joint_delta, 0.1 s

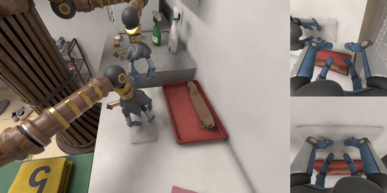R joints 44 79 -95 115 64 -78 4, 674 -99 857, 28 13 -95, 31 92 22, 55, tips 0 -38 178, 37 0 179, 0 37 179, -37 0 179. L joints 47 92 -92 125 79 -71 60, 615 76 959, 24 -24 -94, -90 30 -31, 59, tips 0 40 178, 40 0 179, 0 -39 179, -39 0 179. Torso joints 251. Base. Camera 834 -444 1419, -26 62 -74, 94 33 -5

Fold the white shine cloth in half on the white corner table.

R489505503484518492488501t500500500i501500500m500501500r500500500 L500500500500500500500501t500500500i500500499m500500500r500500500 B500500500
